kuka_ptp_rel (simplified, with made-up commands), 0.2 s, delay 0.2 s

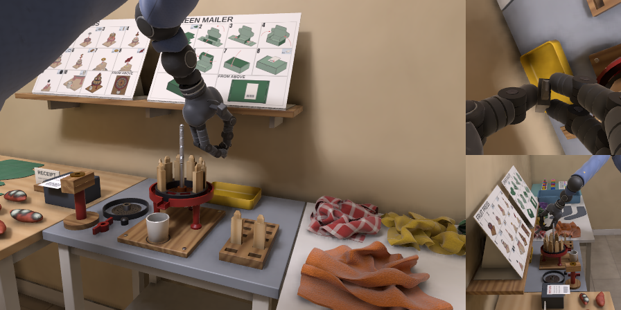R joints 140 24 -124 118 -60 -1 13, 794 -78 219, 59 -2 -81, -78 23 -58, 7, tips 0 -15 176, 15 15 178, -15 14 178. Torso joints 454. Base. Camera 141 -580 395, 79 56 -24, 59 -81 3

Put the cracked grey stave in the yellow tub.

PTP_REL {A1 -2.61, A2 1.40, A3 0.25, A4 -1.17, A5 1.86, A6 -2.16, A7 5.30}
GRIP(0.0)
